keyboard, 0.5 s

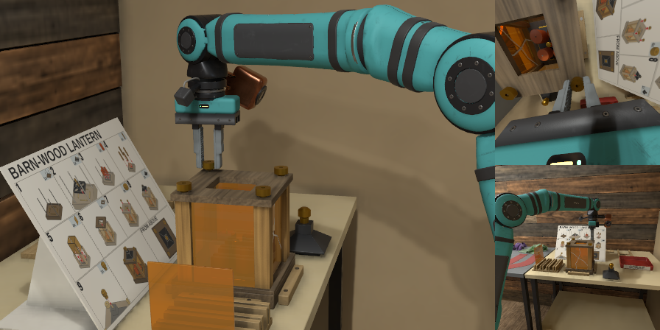R -76 311 1269, 0 100 0, -98 0 20, 23. Camera 518, 0 24 97, 100 2 0

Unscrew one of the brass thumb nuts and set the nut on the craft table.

> q59 x10
